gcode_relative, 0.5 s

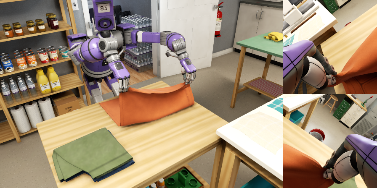R 738 -192 1056, -1 0 -100, 100 0 -1, 0, tips 15 38 125, 21 50 126, 3 48 126, -12 47 122. L 717 226 951, -1 0 -100, -100 0 1, 0, tips 14 -39 124, 22 -51 126, 6 -51 125, -12 -47 122. Base. Camera 1593 -601 1590, -74 43 -51, 53 85 -5

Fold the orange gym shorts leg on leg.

T1 G91 G1 X-25.0 Y-1.0 Z-16.1
T2 G91 G1 X-13.5 Y0.0 Z-8.5
